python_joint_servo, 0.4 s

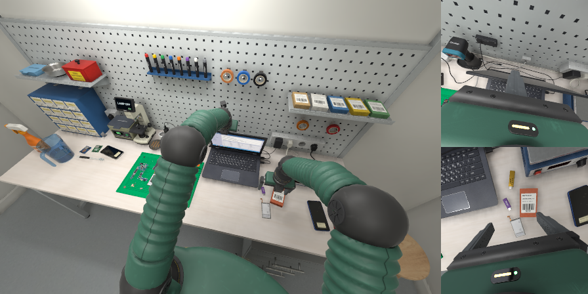R joints -14 39 5 98 -8 33 13, 543 -47 133, 16 3 -99, 20 -98 0, 110. L joints -2 39 -8 84 0 20 8, 721 258 256, 60 12 -79, 19 -98 0, 0. Torso joints 640. Base. Camera 107 32 864, 60 26 -75, 40 -92 0
right.servo_j([-0.249, 0.689, 0.086, 1.714, -0.139, 0.573, 0.224])
right.gripper.move(0.110)
left.servo_j([-0.040, 0.678, -0.147, 1.458, 0.000, 0.357, 0.145])
left.gripper.move(0.000)
torso.move(0.640)
base.move(0.000, 0.000, 0.000)

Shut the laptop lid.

right.servo_j([-0.249, 0.691, 0.086, 1.712, -0.139, 0.574, 0.224])
left.servo_j([-0.053, 0.595, -0.130, 1.739, 0.008, 0.314, 0.147])
